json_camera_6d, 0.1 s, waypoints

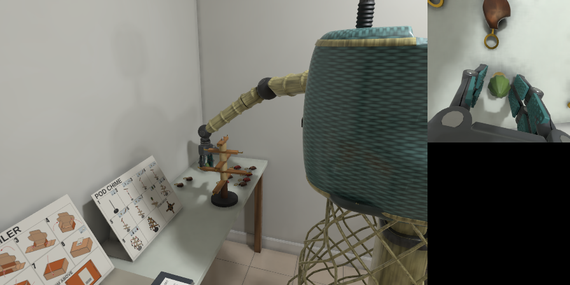R -46 152 1927, 3 95 32, -73 25 -64, 51. Base. Camera 803, -4 -94 -33
{"arm": {"position": [-0.046, 0.152, 1.927], "rotation": [0.687, 0.213, -0.694, -0.726, 0.246, -0.643], "gripper": 0.051}, "base": [0.000, 0.000, 0.000]}

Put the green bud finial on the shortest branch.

{"arm": {"position": [-0.046, 0.155, 1.928], "rotation": [0.688, 0.208, -0.695, -0.725, 0.245, -0.644], "gripper": 0.051}, "base": [0.000, 0.000, -0.001]}
